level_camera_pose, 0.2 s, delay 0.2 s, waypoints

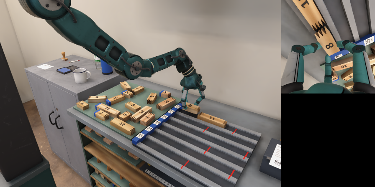R 210 517 858, -3 100 -5, -98 -2 20, 43, tips 0 -28 151, 30 17 152, -24 14 151. Base. Camera 579, -2 46 89, 100 5 0
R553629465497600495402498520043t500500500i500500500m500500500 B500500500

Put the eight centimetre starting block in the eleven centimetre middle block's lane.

R552635465497600495402498520029t500504499i488493497m507497498
